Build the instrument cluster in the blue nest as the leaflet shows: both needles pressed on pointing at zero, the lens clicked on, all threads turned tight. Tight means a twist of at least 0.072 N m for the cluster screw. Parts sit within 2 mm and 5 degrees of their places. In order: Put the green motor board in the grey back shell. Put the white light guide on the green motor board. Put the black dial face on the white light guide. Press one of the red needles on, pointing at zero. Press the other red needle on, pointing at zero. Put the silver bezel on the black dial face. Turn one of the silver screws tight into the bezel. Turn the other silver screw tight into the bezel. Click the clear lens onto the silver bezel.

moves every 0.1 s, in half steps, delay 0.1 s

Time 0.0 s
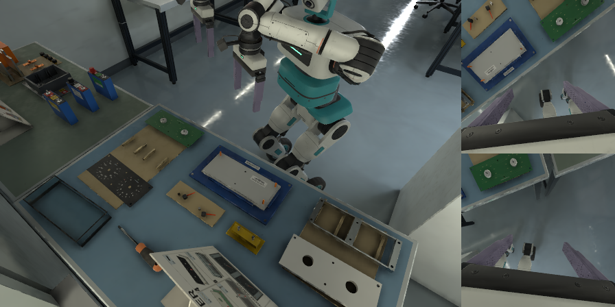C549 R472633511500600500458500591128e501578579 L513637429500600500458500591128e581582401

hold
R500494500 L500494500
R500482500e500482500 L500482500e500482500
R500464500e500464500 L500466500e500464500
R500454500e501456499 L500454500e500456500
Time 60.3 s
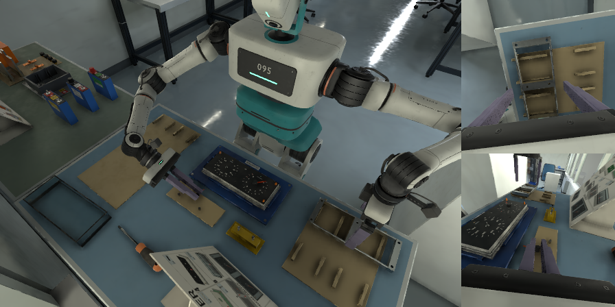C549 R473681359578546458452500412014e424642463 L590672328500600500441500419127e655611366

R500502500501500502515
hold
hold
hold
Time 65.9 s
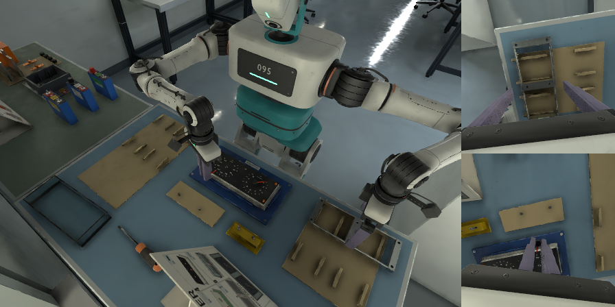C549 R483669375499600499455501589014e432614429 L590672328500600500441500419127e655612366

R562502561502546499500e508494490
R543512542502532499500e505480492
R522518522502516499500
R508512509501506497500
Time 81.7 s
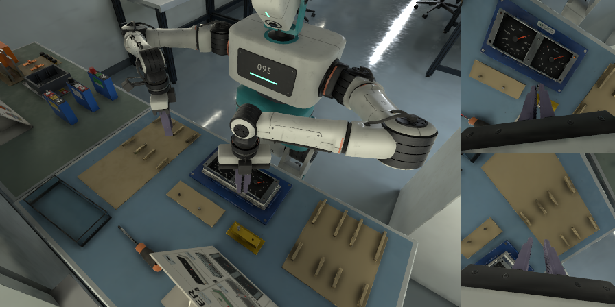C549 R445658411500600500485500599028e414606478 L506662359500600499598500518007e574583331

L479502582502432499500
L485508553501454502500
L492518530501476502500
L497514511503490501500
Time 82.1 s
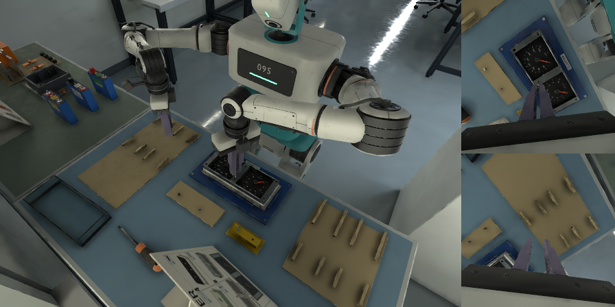C549 R445658411500600500485500599028e414606478 L502664372500600499585501552007e565581334

L499504503
hold
hold
hold
L501504497
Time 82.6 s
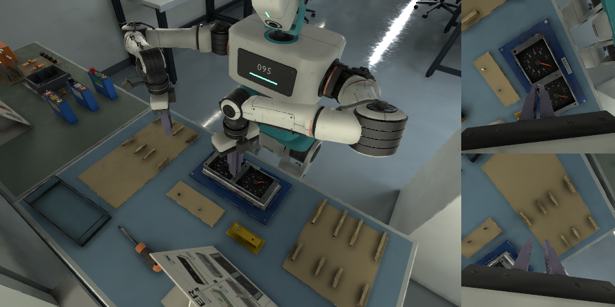C549 R445658411500600500485500599028e414606478 L502664372500600500585500553007e565581334

L501510497
L499512498
L498510501
L500508500
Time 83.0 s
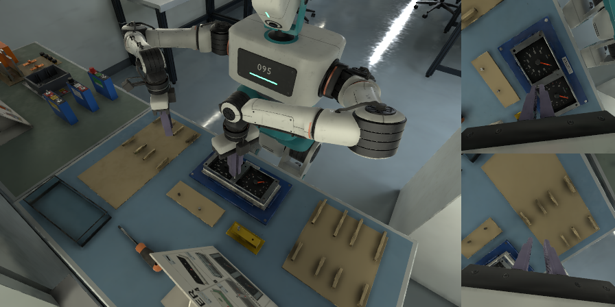C549 R445658411500600500485500599028e414606478 L502667372500600500585500553007e565582333

L500510500
L500510500
L500510500
L500510500
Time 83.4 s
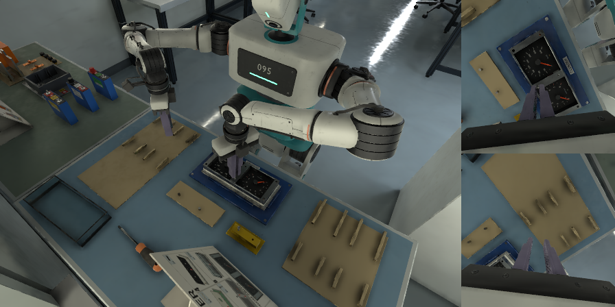C549 R445658411500600500485500599028e414606478 L502669372500600500585500553007e564583333

L500510500
L500510500
L500510500
L500510500
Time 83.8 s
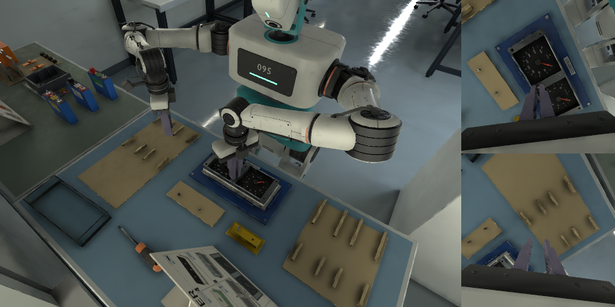C549 R445658411500600500485500599028e414606478 L502671372500600500585500553007e564584333

L500514500
L500500500
hold
hold
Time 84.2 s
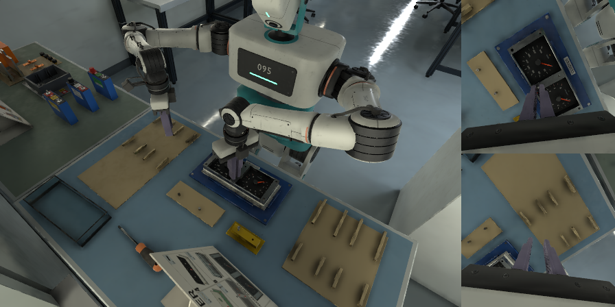C549 R445658411500600500485500599028e414606478 L502671372500600500585500553007e564584333

hold
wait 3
L499496503
L499498503
L498504501
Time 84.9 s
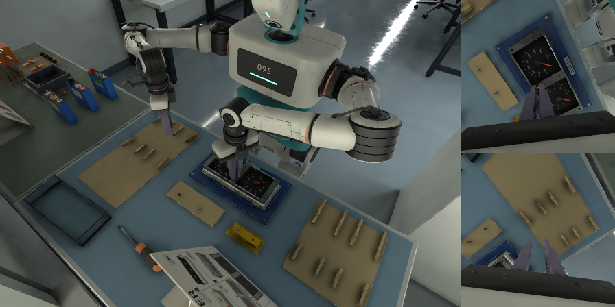C549 R445658411500600500485500599028e414606478 L502670372500600500585500553007e564584333

L498508501
L498510501
L498512501
L500512500
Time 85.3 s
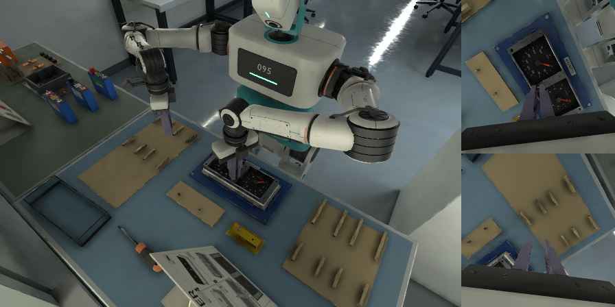C549 R445658411500600500485500599028e414606478 L502672372500600500585500553007e563585333

L498510501
L498510501
L498508501
hold
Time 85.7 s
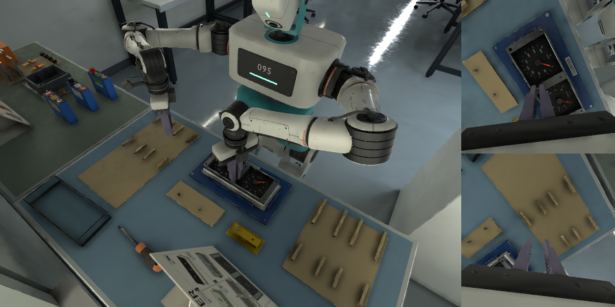C549 R445658411500600500485500599028e414606478 L502674372500600500585500553008e563586333

hold
L499504503501548502500
L499504503501598502500
L498504501500614500500
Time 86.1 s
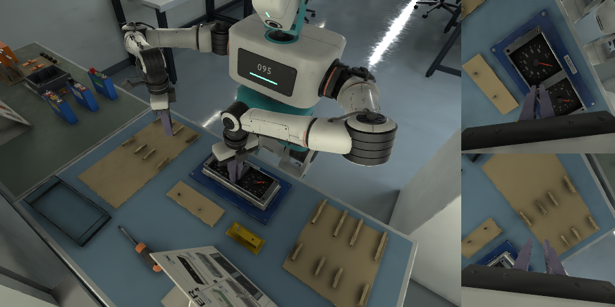C549 R445658411500600500485500599028e414606478 L503674372500600499592500540007e563587333

L497504502500614500500
L497504502502614499500e501508497
L497504502503614501500
L497504502501614502500
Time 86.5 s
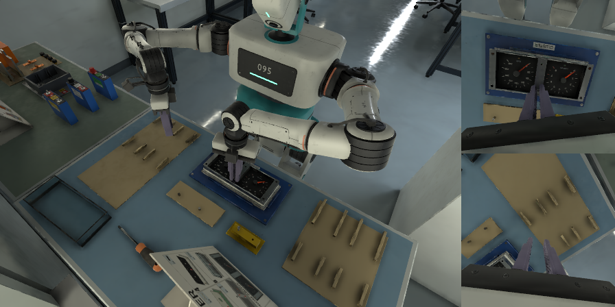C549 R445658411500600500485500599028e414606478 L503674372501600499585499447007e563590332

L495504503501616502500
L495504503501616502500
L495504503503614501500
L495504503503614501500e499510498
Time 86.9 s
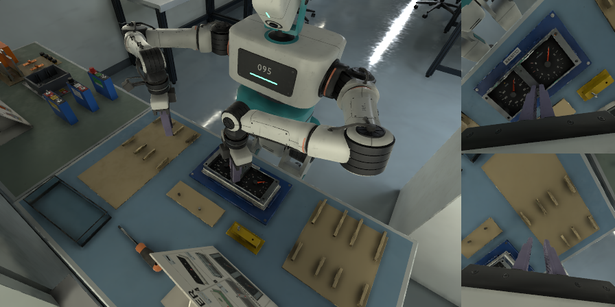C549 R445658411500600500485500599028e414606478 L503674372501600499513499401007e564593331

L493504504503616501500
L494504506501616502500
L494504506503616501500
L494504506503616501500e502506499
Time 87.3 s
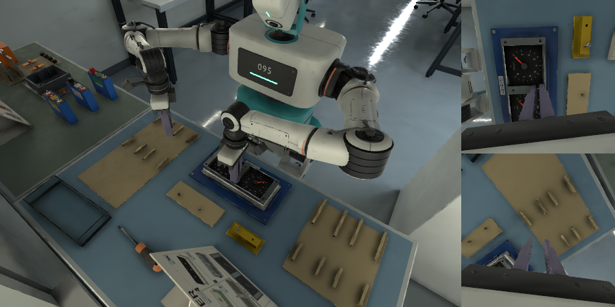C549 R445658411500600500485500599028e414606478 L503674371501600498432499426007e563595331

L495504508503614501500
L495504508503614501500
L497504507503616501500
L497504507503616501500
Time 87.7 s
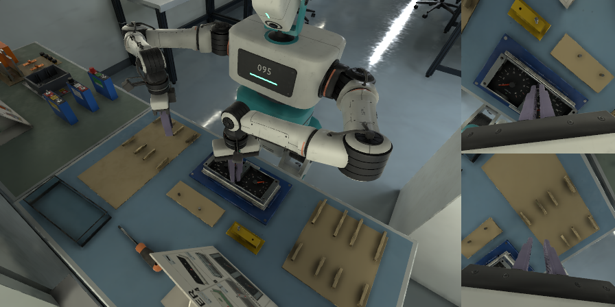C549 R445658411500600500485500599028e414606478 L503674371500600498400500504007e564596330

L497504507504614500500e502506499
L497504507503614498500
L497504507502616499500
L499504505501616502500
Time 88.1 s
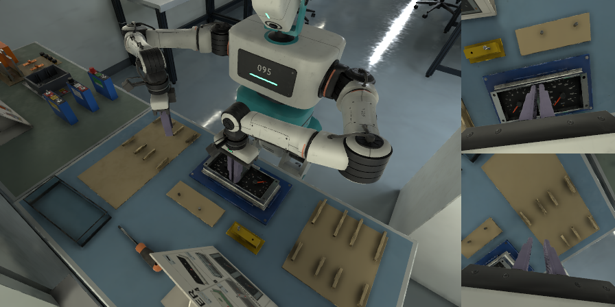C549 R445658411500600500485500599028e414607478 L502674371501600499439501580007e564597330

L499504505503614501500
L499504505502614499500e497506499
L499504505502608499500
L498504504501568502500
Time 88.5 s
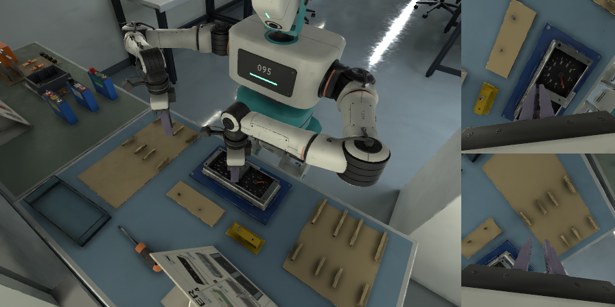C549 R445658411500600500485500599028e414606478 L502674372500600499521501598007e564599330

hold
hold
L499504503
L500500500500500500500
hold
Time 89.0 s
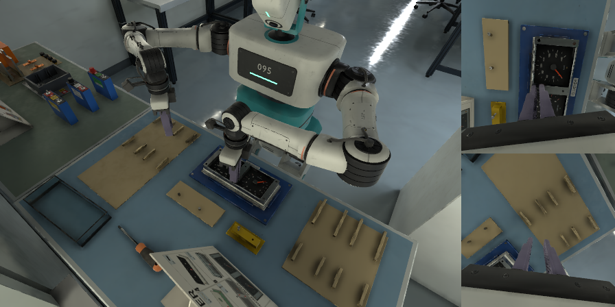C549 R445658411500600500485500599028e414606478 L502674372500600499540501592007e564599330

hold
hold
L500500500500500500510
L500500500500500500507
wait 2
L500500500500498500500
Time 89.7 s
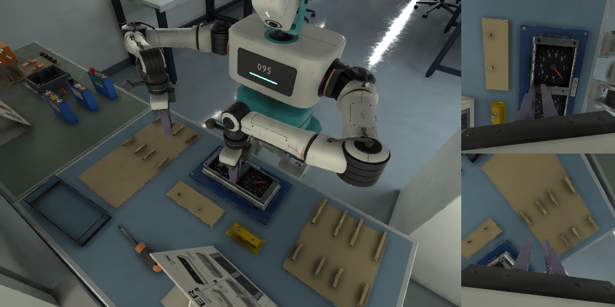C549 R445658411500600500485500599028e414606478 L502674372500600499540501592014e564599330

L500502500500462500500
L500504500500414500500
L500502500501388502500
L498502501501384502500
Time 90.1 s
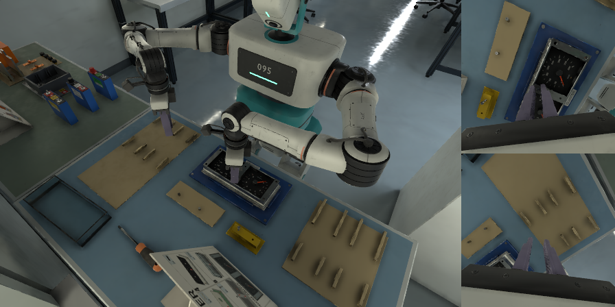C549 R445658411500600500485500599028e414606478 L502675372500600499486501599014e564599330

L498502501502384499500e498492501
L500500500502384499500
L500500500500384500500
L500500500500384500500
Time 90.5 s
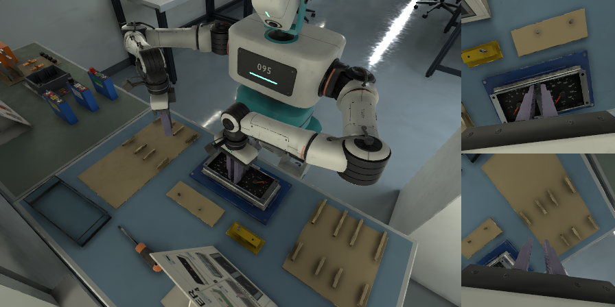C549 R445658411500600500485500599028e414606478 L502675372500600500414500551014e564598330

L500500500500384500500e497492502
L500500500500384500500
L500500500500384500500
L500502500500384500500
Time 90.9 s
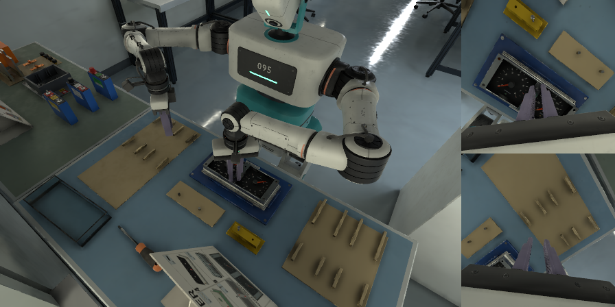C549 R445658411500600500485500599028e414606478 L502675372500600500406500465014e564597330

L500500500500384500500e501488502
L500500500498382501500
L502500499498382501500
L500500500500384500500
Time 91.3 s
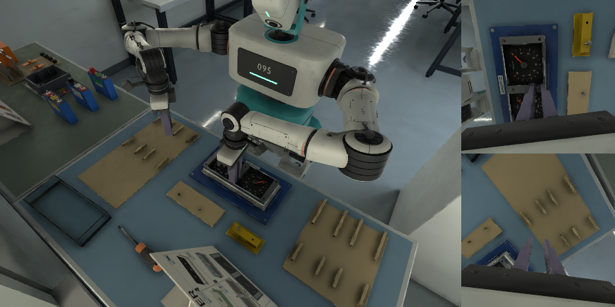C549 R445658411500600500485500599028e414606478 L502675372500600499459499409014e564595330

L500500500500384500500e501488502
L500500500500384500500
L500500500501384502500
L499500498500384500500
